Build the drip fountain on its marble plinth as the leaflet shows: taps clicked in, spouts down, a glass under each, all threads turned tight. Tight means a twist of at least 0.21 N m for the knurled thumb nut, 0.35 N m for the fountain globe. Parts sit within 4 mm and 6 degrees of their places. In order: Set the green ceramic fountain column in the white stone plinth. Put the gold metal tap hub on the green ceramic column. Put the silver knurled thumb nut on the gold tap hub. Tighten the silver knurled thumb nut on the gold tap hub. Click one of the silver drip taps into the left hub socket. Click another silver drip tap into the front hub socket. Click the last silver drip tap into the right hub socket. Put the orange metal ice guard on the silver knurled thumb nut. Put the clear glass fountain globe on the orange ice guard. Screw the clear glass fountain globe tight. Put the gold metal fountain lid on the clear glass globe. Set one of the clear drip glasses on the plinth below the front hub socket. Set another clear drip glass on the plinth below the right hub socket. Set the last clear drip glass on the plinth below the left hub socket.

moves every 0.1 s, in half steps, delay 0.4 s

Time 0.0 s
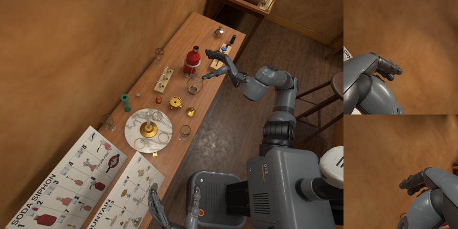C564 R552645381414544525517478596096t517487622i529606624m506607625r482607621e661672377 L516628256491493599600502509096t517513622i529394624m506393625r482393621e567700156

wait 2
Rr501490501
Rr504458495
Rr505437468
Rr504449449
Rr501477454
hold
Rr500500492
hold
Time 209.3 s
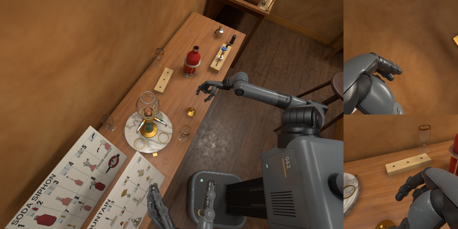C564 R570723387450571451445516582028t517516623i526577625m506544575r487540566e682672341 L516598256491493599600502510096t517513622i529394623m506393625r482393621e567670156

R470526499t500503500i500498500
R444550494t500505500i500496500
R440552489498500499500t500505500i500496500
R452544483t500504500i500496500
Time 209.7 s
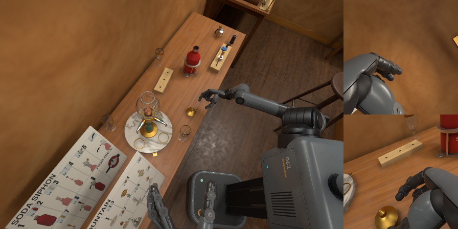C564 R573732383441565452452520585028t517515623i526577625m506544575r487540566e684675333 L516598256491493599600502510096t517513622i529394623m506393625r482393621e567670156

R466534481t500504500i500496500
R480522484t500504500i500496500
R490512490t500502500i500498500
Rt501512497i499488497m500500498r500500499
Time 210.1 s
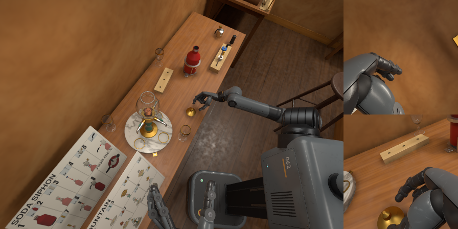C564 R564740382442565451451521585023t517519624i526573625m506544575r487540566e676683334 L516598256490493599600502510096t517513622i529394623m506393625r482393621e567670156

Rt500503500i500497500m500500499r500500501
Rt501512497i499489497m500500498r500500499
Rt499495501i500506501m500500501r500500501
hold
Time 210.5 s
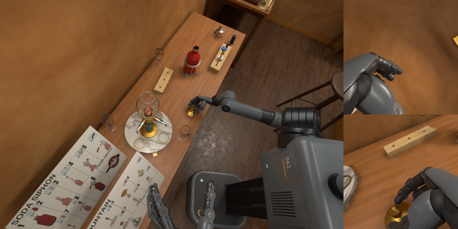C564 R559746379442565451452521585017t517523624i526569625m506544575r487540566e671689332 L516598256490493599600502510096t517513622i529394623m506393625r482393621e567670156

R503498500t499493502i500507502
Rt500497501
Ri500500501
Ri500499500
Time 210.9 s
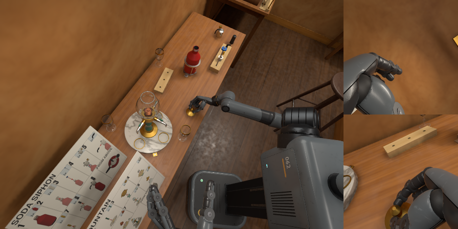C564 R559746379442565451452521585006t517531622i525562623m506544574r487540566e671689332 L516598256491493599600502510096t517513622i529394623m506393625r482393621e567670156

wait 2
Rt500506500i499494500
hold
Ri499494500
Rt500505500i499494500
Rt500505500i500499500
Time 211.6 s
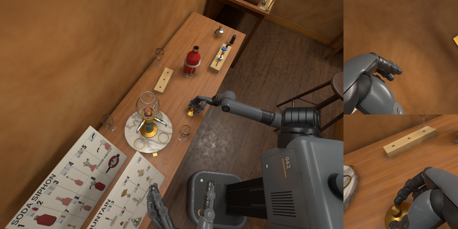C564 R559746379442565451452521585015t517524624i525568625m506544575r487540567e672688332 L516598256491493599600502510096t517513622i529394623m506393625r482393621e567670156

Rt500501499i500498499
Rt501506498i500492497m500500499r500500499
Rt501511496i499485495m500500497r500500497
Rt502516495i499483494
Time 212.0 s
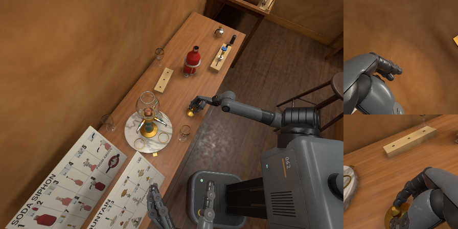C564 R559746379442565451452521585006t517530624i525562626m506544575r487540567e672688332 L516598256491493599600502510096t517513622i529394623m506393625r482393621e567670156

Rm500500497r500500497
Rm500500497r500500497
Rm500500497r500500497
Rm500500497r500500497
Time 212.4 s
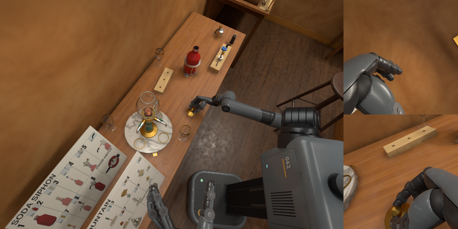C564 R559746379442565451452521585004t516531623i525560625m506544574r487540566e672688332 L516598256491493599600502510096t517513622i529394623m506393625r482393621e567670156

hold
Rm500500497r500501497
R499486502
R496464502m500500497r500501498
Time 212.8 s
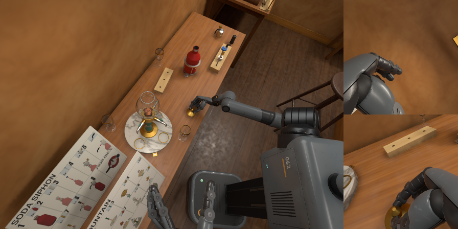C564 R559746379442565451452521585003t516532623i525559625m506544569r487540561e672688332 L516598256491493599600502510096t517513622i529394623m506393625r482393621e567670156

R484440505
R465418509t505515496m500501498r500501499
R446406511500498500500
R431404507
R422406503500498500500
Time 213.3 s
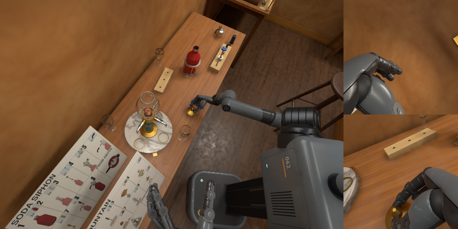C564 R559742379442565451452521585003t515532623i525559625m506544566r487541558e672688332 L516598256491493599600502510096t517513622i529394623m506393625r482393621e567670156

R418410497500496500500
R415412495502496501500
R415412489502496501500
R420410486500496500500
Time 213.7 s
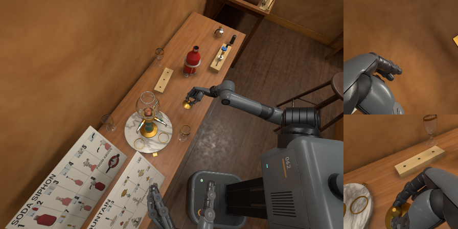C564 R548723381442565451451521585003t515532623i525559625m506545564r487542557e667690339 L516598256491493599600502510096t517513622i529394623m506393625r482393621e567670156

R425404485500496500500
R434400484500494500500
R441394484500492500500e423466557
R448390485500494503500e424458552
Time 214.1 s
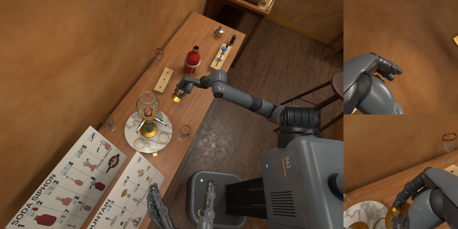C564 R529704380443565449449520583003t515532623i525559625m506545564r486542557e651692351 L516598256490493599600502510096t517513622i529394623m506393625r482393621e567670156

R450388486500496503500
R449392481500496500500t506515495r500501499
R445394473500496500500
R445402457
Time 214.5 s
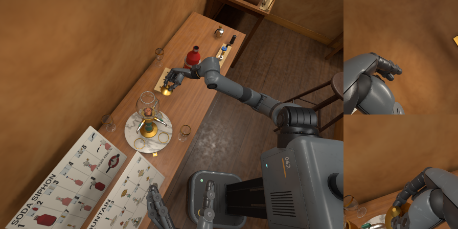C564 R513682377446565447445521581003t515532623i525559625m506545564r486542557e633688364 L515598256490493599600502510096t517513622i529394623m506393625r482393621e567670156

R448410439500498500500
R462432422
R484462406
R499494410
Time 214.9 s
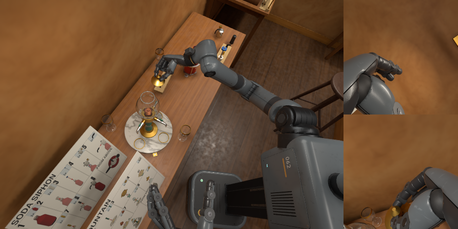C564 R502658373447565445443520579003t516532623i525559625m506545564r486543556e615677373 L516598256490493599600502510096t517513622i529394623m506393625r482393621e567670156

R504518432
R504522462499498502500
R501512486
hold
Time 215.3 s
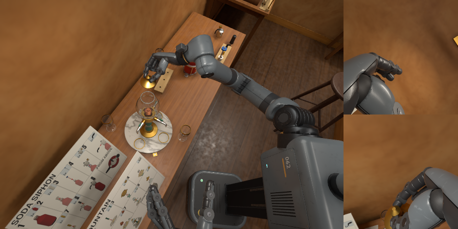C564 R493643357448565445442521579004t517532623i525559625m506545564r486543556e600669375 L515598256490493599600502510096t517513622i529394623m506393625r482393621e567670156

hold
hold
R502502501
R502506501501500498500
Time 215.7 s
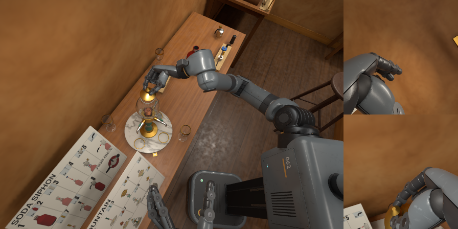C564 R493646347447564445442520579004t517532623i525559625m506545564r486543556e599671373 L516598256491493599600502510096t517513622i529394623m506393625r482393621e567670156

R500508503
R499508502e508498503
R500510500
R500510500
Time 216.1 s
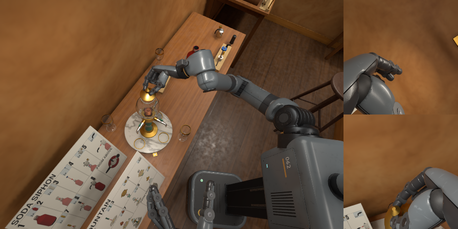C564 R493647347448565444442520579004t517532623i525559625m506545564r486543556e600671373 L516598256491493599600502510096t517513622i529394623m506393625r482393621e567670156

R502510501
R502510501
R501510498
R501510498
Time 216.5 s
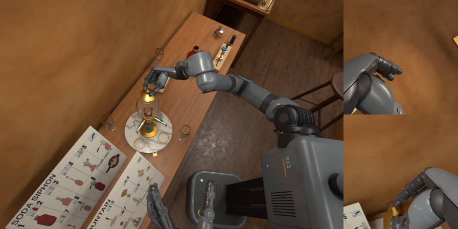C564 R493649347448565445442520579004t517532623i525559625m506545564r486543556e601671374 L515598256491493599600502510096t517513622i529394623m506393625r482393621e567669156

R500508500
R500508500
R500508500
R500498500t503515496
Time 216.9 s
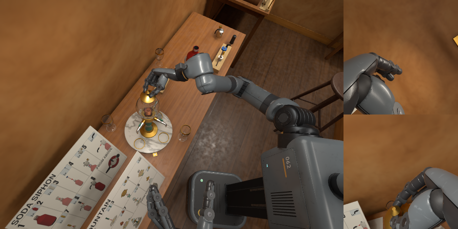C564 R493652347448565445442520579004t517532623i525559625m506545564r486543556e602673373 L515598256491493599600502510096t517513622i529394623m506393625r482393621e567669156

R500498500
hold
hold
hold
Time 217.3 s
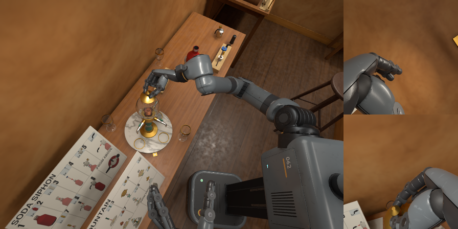C564 R493652347448565445442520579004t517532623i525559625m506545564r486543556e603673373 L516598256491493599600502510096t517513622i529394623m506393625r482393621e567669156

hold
R500502500t502512497i499488496
Rt501504499i500496499
Rt500499500i500501500
Rt500499500i500501500
Rt500498500i500502500
R500502500t500498500i500502500
Rt500494500i500506500m500500502r500499502
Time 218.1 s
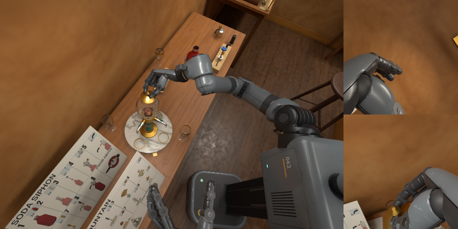C564 R493652347448565445442520579005t517531624i525560625m506545564r486543556e603673373 L516598256491493599600502510096t517513622i529394623m506393625r482393621e567669156

R502498501t500491500i501510500m500499505r500498505
R510486510m500500506r500497506
R521472522t500496500m500500506r500498507
R535456537i500501500m500500506r500499505
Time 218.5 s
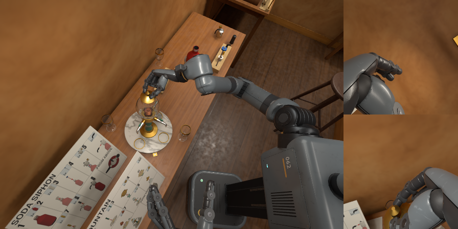C564 R493653348448565445442520579009t516529624i525563625m506545564r486543556e603673373 L516598256491493599600502510096t517513622i529394623m506393625r482393621e567669156

R541450545r500500504
R528466529
Rm500500501
hold
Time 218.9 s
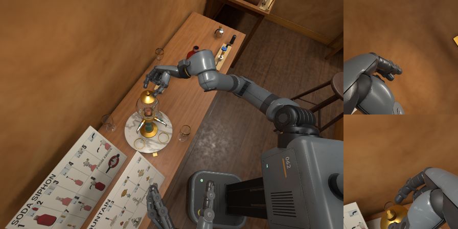C564 R496649351448565445442520579021t516521624i526572625m506544571r487540564e604673374 L515598256491493599600502510096t517513622i529394623m506393625r482393621e567669156

hold
R500500500
hold
hold
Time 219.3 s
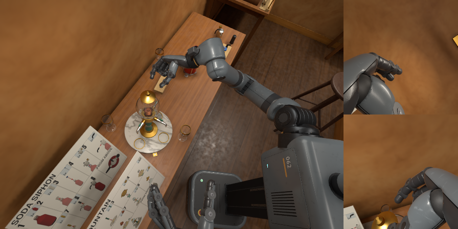C564 R501643356448565445442520579021t516521624i526572625m506544574r487540566e606671375 L516598256491493599600502510096t517513622i529394623m506393625r482393621e567669156

Lr501508501
Lr503537497
Lr505562472
Lr504554453
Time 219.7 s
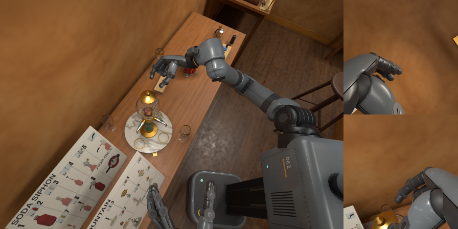C564 R501643356448565445442520579021t516521624i526572625m506544574r487540566e606671375 L516598256491493599600502510096t517513622i529394623m506393625r482393621e567669156

Lr501527452
hold
hold
Lr500500497
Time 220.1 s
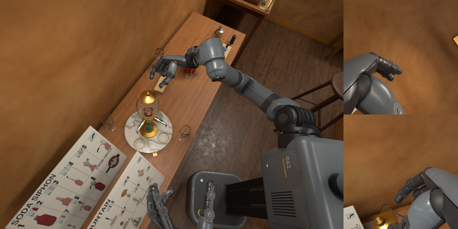C564 R501643356448565445442520579021t516521624i526572625m506544574r487540566e606671375 L515598256491493599600502510096t517513622i529394623m506393625r487446606e567669156

L492522517493508502500t500495501i500504501m500505500
L479558547481522505500
L471586569472530506500t500493502i500504501m500505500e484506521
L474596576469532507500t500494501i499506500m500505500e477510530
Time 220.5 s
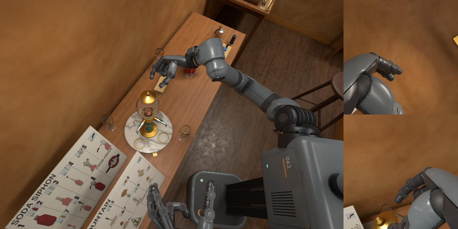C564 R501643356448565445442520579021t516521624i526572625m506544574r487540566e606671375 L516598256491493599600502510096t517513622i529394623m506393625r487460568e567669156

L485598575469532507500m500505500e476512534
L496598573471530508500t500498500i500503500
L507598572474526508500
L518600568474522508500
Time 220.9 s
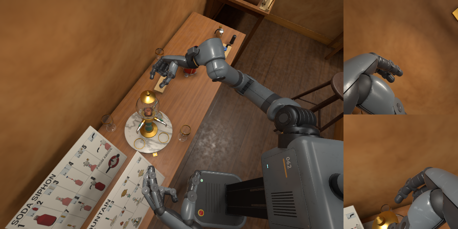C564 R501643356448565445442520579021t516521624i526572625m506544574r487540566e606671375 L512612267507509599600506492092t517507623i529399625m506398625r487460567e566670158

L526600564477520507500t500504499
L533600559478518506500t500495501i500505501m500505500r500500498
L538602555481516505500t500499500i500500499m500501500r500500499e502522524
L545602550481516505500t500493501i500503500m500503500e506524525
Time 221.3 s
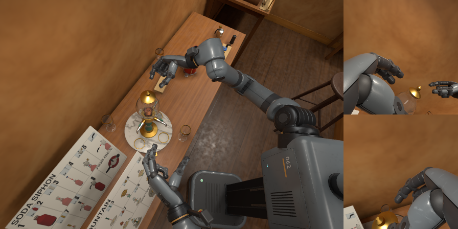C564 R501643356448565445442520579021t516521624i526572625m506544574r487540566e606671375 L513635283527530592595508470084t517503625i528403625m506403625r487460567e561673166

L543606546482514504500t500502499i500497500m500497500r500500501
L538608545485510503500i500498500m500498500
L536608545486510505500
L532608547486510505500
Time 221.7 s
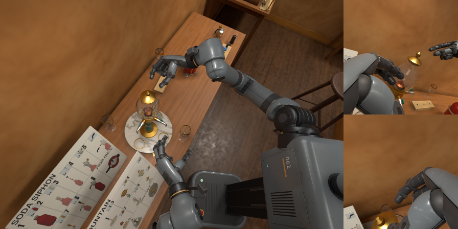C564 R501643356448565445442520579021t516521624i526572625m506544574r487540566e606671375 L521658295537545581589507456080t517502625i528405625m506405625r487460566e560676172

L530610549488508503500
L528608552489506501500e510530543
L527608554490506503500e510530549
L524608554490506503500e508526552
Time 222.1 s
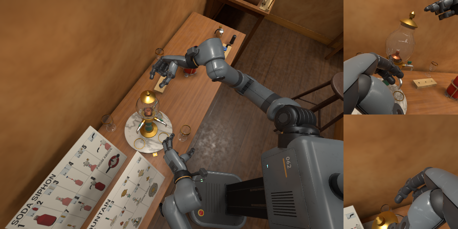C564 R501643356448565445442520579021t516521624i526572625m506544574r487540566e606671375 L529682305542555572585504447083t517504624i528403625m506403625r487460567e562682177

L516584541493504502500e505518542
L508538519496502502500e502508520
hold
L498498499
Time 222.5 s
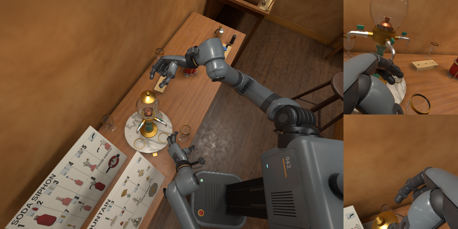C564 R501643356448565445442520579021t516521624i526572625m506544574r487540566e606671375 L536706316545562565582501442084t517504624i528403625m506403625r487460567e563687186

hold
hold
L501522531t500495500i499506500m500506500
L502546560500498500500t500489500i499510500m500510500
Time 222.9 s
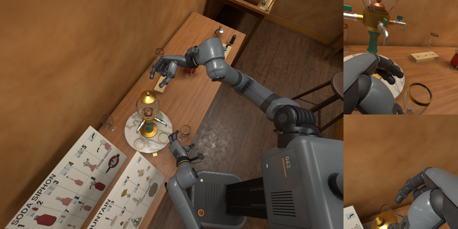C564 R501643356448565445442520579021t516521624i526572625m506544574r487540566e606671375 L537714320545564562581500441084t517504624i528403625m506403625r487460567e564690191

L508548562t500490501i500505501m500505500r500500499
L515540549t499500500i500501500r500499500e500502543
L516530535t500498500i500503500m500502500r500499500e491492528
L514522521t500489500i500505500m500507500r500500499e485486519
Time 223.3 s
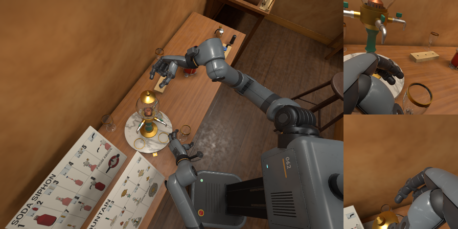C564 R501643355448565445442520579021t516521624i526572625m506544574r487540566e605671375 L537718325545564562581500441078t517501624i528407625m506407625r487460567e564690194

L508512509t502471497i499513500m500515498r500500497e489490507
Lt500501500i500501500m500501500r500501500
Lt500510499i500497499m500496500
Lt499513499i500496499m500494500r500500502
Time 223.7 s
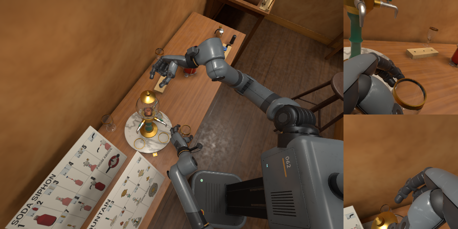C564 R501643356448565445442520579021t516521624i526572625m506544574r487540566e606671375 L540726335545564562581500441066t517495624i527412625m506411625r487459567e563690204

L500500500t500506499m500497500
Lt500501500i500499500
Lt500494500i499505500m500504500
L500500500t500493500i499506500m500505500
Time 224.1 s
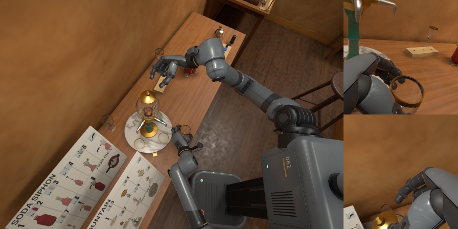C564 R501643356448565445442520579021t516521624i526572625m506544574r487540566e606671375 L541727335545564562581500442059t517491624i527415625m506415624r487460566e562689205

Lt500494500i499506500m500505500
Lt500495500i499505500m500505500
Lt500496500i499505500m500505500
Lt500501500i500500501m500505500
Li500499500m500505500
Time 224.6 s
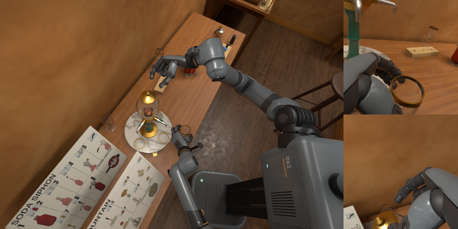C564 R501643356448565445442520579021t516521624i526572625m506544574r487540566e606671375 L541727335545564562581500442056t517490623i527417624m506416624r487460567e562689205

Lt500499500i500501500m500499500
Lt500493500i500504500m500501500r500500499
Lt501487499i500506499m500503499r500500497
Lt501486498i499507499m500506498
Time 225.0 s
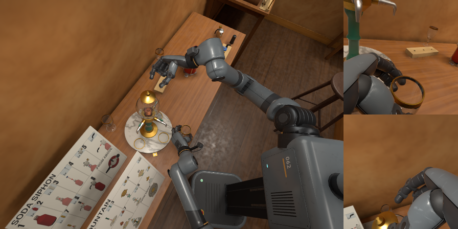C564 R501643356448565445442520579021t516521624i526572625m506544574r487540566e606671375 L541727335545564562581500442049t517487623i527420625m506422624r487460567e562689205

Lt501488499r500500497
Lt501487499i499508500m500507499r500500497
Li499508499r500500497
Lr500500497
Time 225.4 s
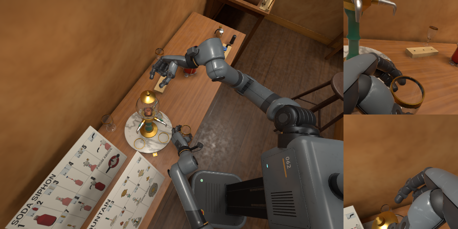C564 R501643356448565445442520579021t516521624i526572625m506544574r487540566e606671375 L541727335545564562581500442048t517486623i527421625m506422624r487460566e562689205

L500494500r500500497
L498474499500498500500
L495452494500494500500t501486498r500499498
L487434477500482500500
L471438459500470500500e520514462
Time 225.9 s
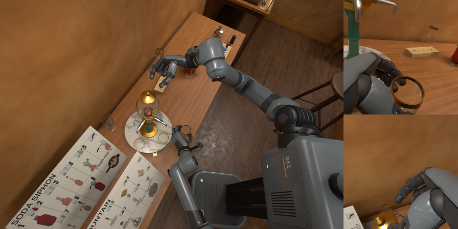C564 R501643356448565445442520579021t516521624i526572625m506544574r487540566e606671375 L541727335545564562581500442046t517485624i526422625m506423624r487460561e562689205

L442470447500464500500r500499499e530522465
L423504453500466500500e525518481
L416522490500472500500
L419528523500480500500
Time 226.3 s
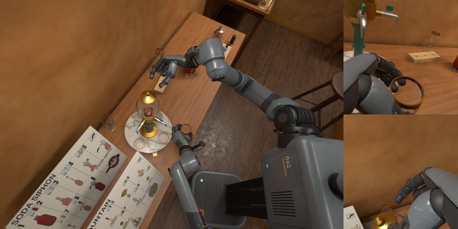C564 R501643356448565445442520579021t516521624i526572625m506544574r487540566e606671375 L539718333540564565585500447046t516485624i526422625m506423624r487459558e561688202

L439522533500488500500
L458514525500492500500
L480504512
hold
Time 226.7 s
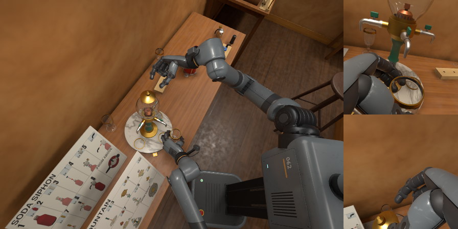C564 R501642355448565445442520579021t516521624i526572625m506544574r487540566e606671375 L523716326523564573595500470046t516485624i526422625m506423624r487458557e565692199

hold
hold
L499500502497498500500
L499504504496498499500
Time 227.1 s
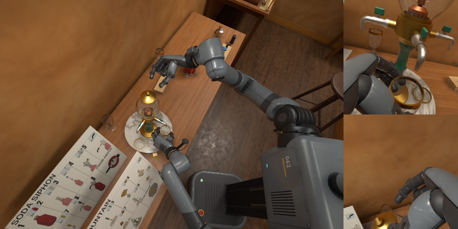C564 R501643356448565445442520579021t516521624i526572625m506544574r487540566e606671375 L513720332519564575597500476046t516485624i526422624m506423624r487458557e562690206

L499506504493500499500e488490509
L500508503e483486502
L499510502497500500500e487490500
L500512500e494496501
